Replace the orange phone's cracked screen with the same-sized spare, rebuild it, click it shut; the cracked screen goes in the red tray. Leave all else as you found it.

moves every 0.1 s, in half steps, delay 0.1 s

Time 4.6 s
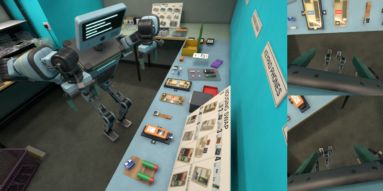C542 R424611368500600500436500423110e350570387 L497613448500600500435500424110e508581521

hold
B502499501
B507495504
B513490507
B520485510
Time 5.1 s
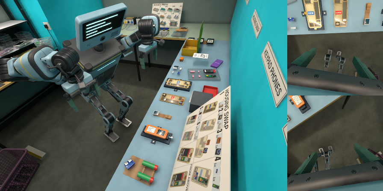C542 R425610366500600500437500422110e351570385 L498612447500600499436499423110e508581520

B526480514
B532476517
B537472520
B541469522
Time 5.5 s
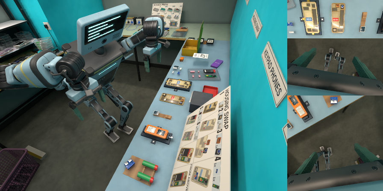C542 R435610353500600500440500420110e359570371 L504612437500600499439500420110e511581512

B543467524
B546466525
B548465525
B548465525
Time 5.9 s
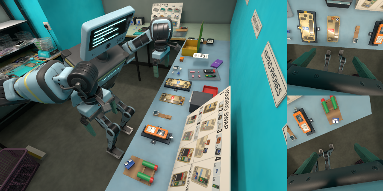C542 R453610334500600500446500416110e376570347 L515612423500600500445500416110e516581498

B548465525
B546466525
B544468524
B540470522
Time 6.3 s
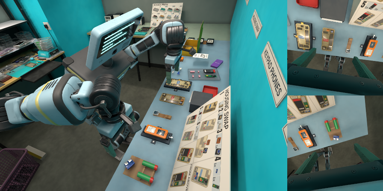C542 R473611315500600500453500412110e395570322 L529613408500600500452500412110e524581484

B536473519
B531476517
B526481514
B520485511
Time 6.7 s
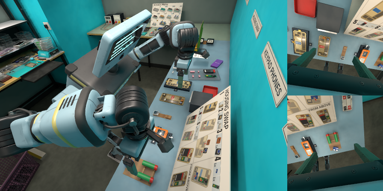C542 R491611301500600500458500409110e415570301 L540613397500600500457500409110e532581471

B513490507
B506495504
hold
hold
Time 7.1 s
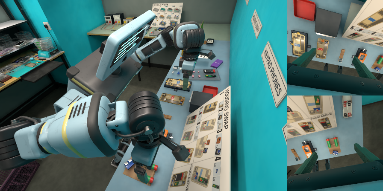C542 R495611298500600500460500408110e419570297 L543613395500600500459500409110e533581469

hold
hold
hold
hold
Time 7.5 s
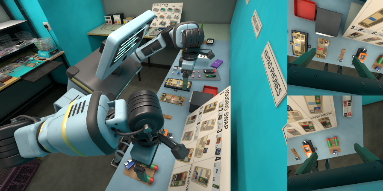C542 R494611298500600500460500408110e418570297 L543613396500600500459500409110e533581469

hold
E510507
E535524
E567545
E593562
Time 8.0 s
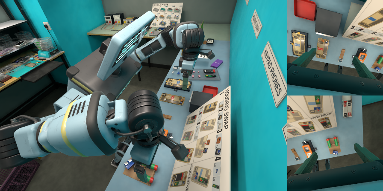C542 R494611298500600500460500408110e418570297 L543613396500600500459500409110e533581469

E602568
E590560
E560540
hold
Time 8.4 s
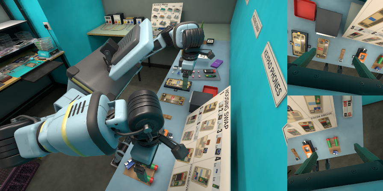C542 R494611298500600500460500408110e418570297 L543613396500600500459500409110e533581469

hold
hold
hold
hold
hold
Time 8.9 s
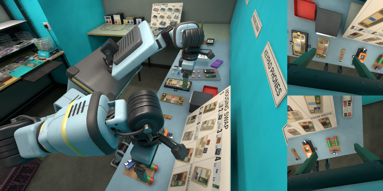C542 R494611298500600500460500408110e418570297 L543613396500600500459500409110e533581469

R501506512500500500466
R502514526
R504526547
R506536567
R509542579
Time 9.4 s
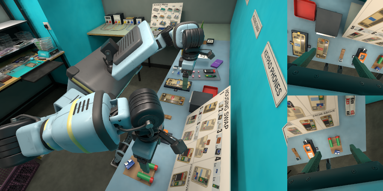C542 R495614304500600500460500408078e419569297 L543613396500600500459500409110e533581469

R508546585
R506548589e530504503
R508548589e536510499
R508548587e544514500
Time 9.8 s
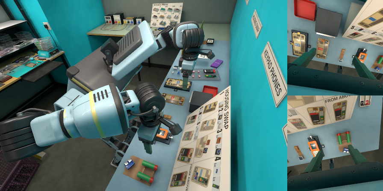C542 R496624322500600500460500408076e423568299 L543613396500600500459500409110e533581469

R508548587500500500500e552516501
R508550587e558518505
R508550585e562524506
R507554573e562534502
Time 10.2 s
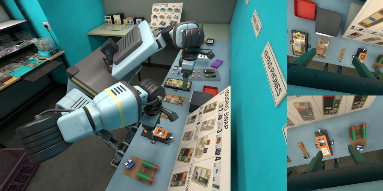C542 R498634342500600500460499408076e434571300 L543613396500600500459500409110e533581469

R507558559e556536501
R504562541e549542496
R504560526e539538496
R501548512e522526496
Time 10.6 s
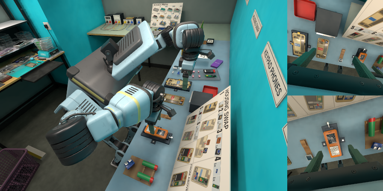C542 R500649356499600500460500408076e449581300 L543612396500600500459500409110e533581469

R499534506e513526491
R500516502e507518493
Re500506496
R500500500
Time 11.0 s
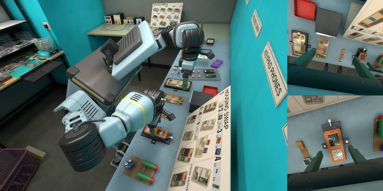C542 R500655357500600500460500408076e451584299 L543613396500600500459500409110e533581469

hold
R500502500500500500492
R500508498
R498516498
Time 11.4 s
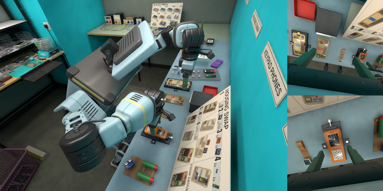C542 R500655357500600500460500408068e451584299 L543613396500600500459500409110e533581469

R498522498
R500522498
R500518498
R500514500
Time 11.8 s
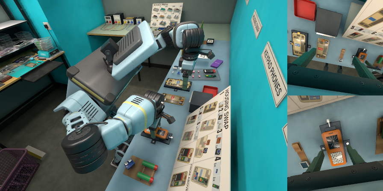C542 R499659356500600500460500408068e452586299 L543613396500600500459500409110e533581469

R500508500
hold
hold
R500500500500500498460
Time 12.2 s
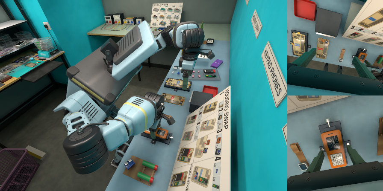C542 R499661356500600500460500408068e452587299 L543613396500600500459500409110e533581469

R500500500500500498460
R500500500500500500460
R500500500500500500490
R500500500500500500490
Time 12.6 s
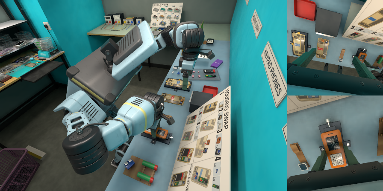C542 R499661356500600500460500408049e452587299 L543613396500600500459500409110e533581469

R500500500500500500490
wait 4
R500492500
R500482500 L498502498500500500460
R500474500 L491508491500500500460
R500476498 L480516480500500500460
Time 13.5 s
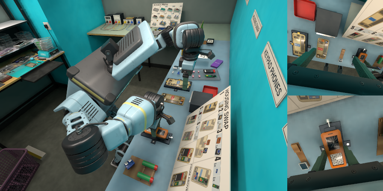C542 R499659356501600500460500408049e451585299 L542613395500600500459500409100e533581468

R497468492 L465532461500500500460
R490458481e475496488 L453544445500500500474
R476466454 L442552434
R463482424 L438556430e491510441
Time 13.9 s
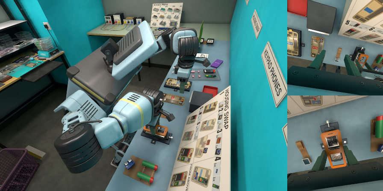C542 R498652355501600500460500408049e448584298 L536619388500600500459500409053e533583463

R454492407 L438556430e488512437
R453498405 L438556432e484514434
R452500405 L438558432
R452500405 L440556432
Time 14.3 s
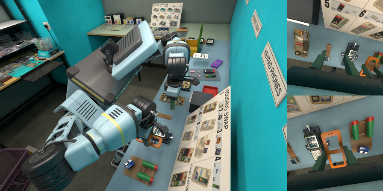C542 R489650336501600501460501408049e429589287 L522632373500600500459500409053e531586449

R454500409 L440558434
R461500420 L445560441500498500500
R471500441498502502500 L460558456e480522454
R481500462 L475554472
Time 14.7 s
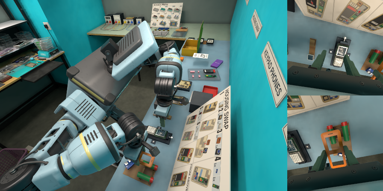C542 R479650315501600501460501408049e408599281 L508646357500600501460500408053e524593432

R492500483 L487546485
L495536493
L498520498
hold
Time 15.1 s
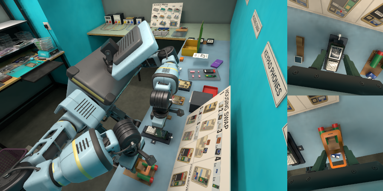C542 R477650312500600500459500409049e407600281 L506655354500600500460500408053e524596429

hold
hold
L498508500500502500500
L498516500
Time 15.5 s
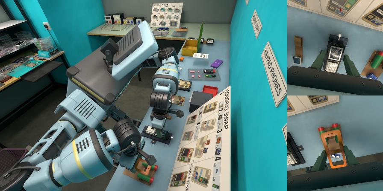C542 R477650312500600500459500409049e407600281 L506656354500600500460500408053e524596429

L498518500500502500500
L500516498
L500510500
hold
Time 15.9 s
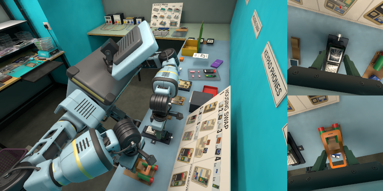C542 R477650312500600500459500409049e407600281 L505659354500600500459500409053e525598428

hold
L500500500500500500483
hold
hold
hold
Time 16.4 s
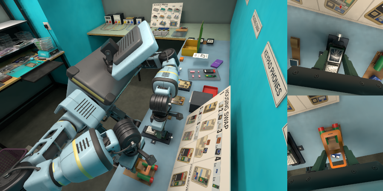C542 R477650312500600500459500409049e407600281 L505659354500600500459500409039e525599428

L500500500500500500495
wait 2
L502484500
L508470505
L530470525e513478531
L554480545
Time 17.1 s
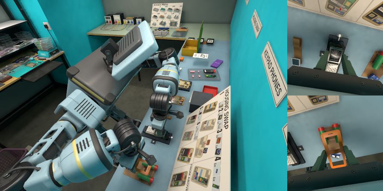C542 R477650312500600500459500409049e407600281 L506655355500600500458500409039e526596431

L567496556
L567516556
L548532543
L530542527
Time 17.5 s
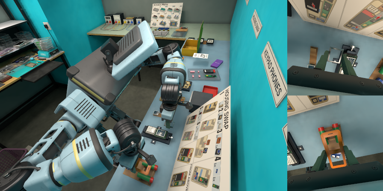C542 R477650312500600500459500409049e407600281 L520656367500600500459500409039e533598443

L515544513e509514511
L508542505
L502532500
L500520500
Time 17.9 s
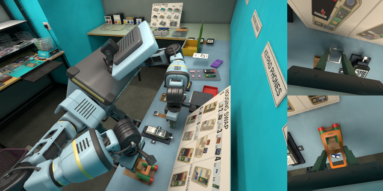C542 R477650312500600500459500409049e407600281 L523664369500600500459500409039e535600445

hold
hold
hold
L500500500500502500512
